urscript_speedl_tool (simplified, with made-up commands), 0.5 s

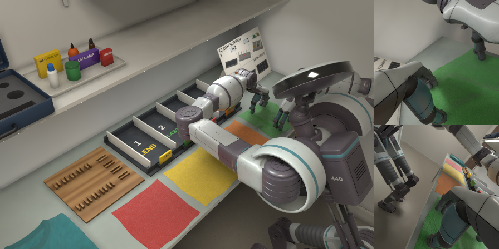R 528 1106 1391, -1 100 -1, -72 -1 -69, 72, tips 21 12 153, 30 104 155, 5 104 154. L 413 1111 1532, 1 100 1, -73 1 -69, 72, tips 21 -11 153, 29 -104 155, 6 -104 155. Base. Camera 1131, 1 63 78, 100 -2 0

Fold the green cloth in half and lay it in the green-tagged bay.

right: speedl(in_tool([0.001, 0.003, 0.013, 0.00, 0.00, 0.00]), a=5)
right: rq_move(109)
right: set_thumb([0.001, 0.008, 0.000])
right: set_index([0.000, -0.006, 0.000])
right: set_middle([0.001, -0.007, 0.000])
left: speedl(in_tool([0.000, 0.000, 0.000, 0.00, 0.00, 0.00]), a=5)
left: rq_move(109)
left: set_thumb([0.000, -0.004, 0.000])
left: set_index([0.000, 0.006, 0.000])
left: set_middle([0.000, 0.008, 0.000])
set_base([0.000, 0.000, 0.000])
